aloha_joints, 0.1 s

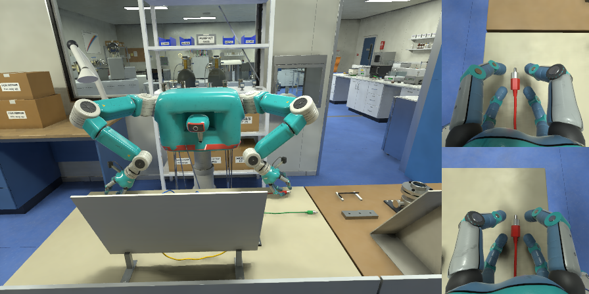R joints 87 54 -118 120 71 -94 -45, 344 -383 29, 0 -71 -70, -70 50 -51, 40, tips 0 -27 123, 26 0 123, 0 27 123, -27 0 123. L joints 84 54 -113 118 -111 97 131, 356 377 29, 1 71 -71, 71 49 50, 40, tips 0 27 123, 26 0 123, 0 -27 123, -27 0 123. Torso joints 471. Base. Camera 1263 80 582, -93 2 -36, 3 100 -2
[1.473, 0.942, -1.972, 2.064, -1.934, 1.690, 2.283, 0.32, 0.000, 0.027, 0.123, 0.026, 0.000, 0.123, 0.000, -0.027, 0.123, -0.027, 0.000, 0.123, 1.524, 0.935, -2.055, 2.098, 1.234, -1.645, -0.790, 0.32, 0.000, -0.027, 0.123, 0.026, 0.000, 0.123, 0.000, 0.027, 0.123, -0.027, 0.000, 0.123, 0.471, 0.000, 0.000, 0.000]

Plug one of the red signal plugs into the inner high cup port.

[1.467, 0.938, -1.974, 2.059, -1.941, 1.687, 2.285, 0.31, 0.000, 0.026, 0.123, 0.026, 0.000, 0.123, 0.000, -0.027, 0.123, -0.027, 0.000, 0.123, 1.514, 0.927, -2.056, 2.090, 1.227, -1.641, -0.786, 0.32, 0.000, -0.027, 0.123, 0.026, 0.000, 0.123, 0.000, 0.027, 0.123, -0.027, 0.000, 0.123, 0.471, 0.000, 0.000, 0.000]
